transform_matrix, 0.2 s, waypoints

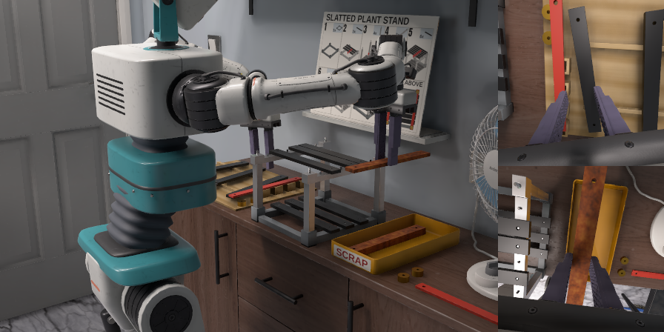R 521 -227 226, 0 0 -100, 8 -100 0, 29. L 506 301 92, 2 -9 -100, -28 96 -9, 44. Base. Camera -528 -1360 642, 49 83 -27, 86 -51 -2
right matrix: 0.997 0.076 -0.002 0.521 0.076 -0.997 0.002 -0.227 -0.002 -0.002 -1.000 0.226; gripper: 0.029
left matrix: -0.959 -0.282 0.016 0.506 -0.282 0.955 -0.090 0.301 0.010 -0.091 -0.996 0.092; gripper: 0.044
base: 0.000 0.000 0.000

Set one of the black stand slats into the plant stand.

right matrix: 0.996 0.084 -0.002 0.521 0.084 -0.996 0.002 -0.229 -0.002 -0.002 -1.000 0.226; gripper: 0.000
left matrix: -0.957 -0.291 0.001 0.502 -0.291 0.957 -0.005 0.309 0.001 -0.005 -1.000 0.085
